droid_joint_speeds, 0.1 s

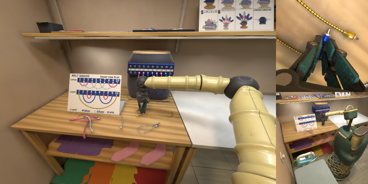R joints 111 42 73 106 -76 -83 -123, 718 -139 819, 0 0 -100, -7 100 0, 11. Torso joints 414. Head -9 28. Camera 140 -15 1290, 87 -14 -47, -16 -99 0

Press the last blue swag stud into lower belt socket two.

[0.15, 0.00, 0.02, 0.07, 0.14, -0.07, 0.14, 1.00, -0.001, 0.00, 0.00]
